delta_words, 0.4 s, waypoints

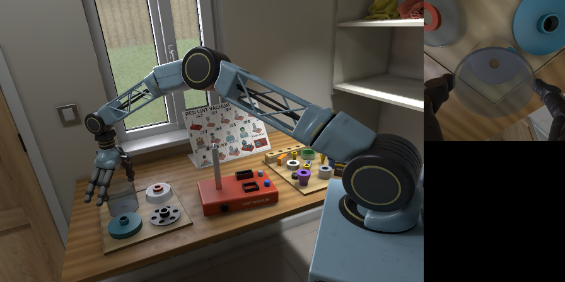R -433 583 982, -1 100 0, -44 0 -90, 117, tips 0 -72 176, 30 125 157, 0 69 178, -30 125 157. Base. Camera 699, -4 40 92, 99 10 0

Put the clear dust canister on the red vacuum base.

R right 0 tipaway 0 close 17t500503502i500493506m500485501r500493506 B500500500
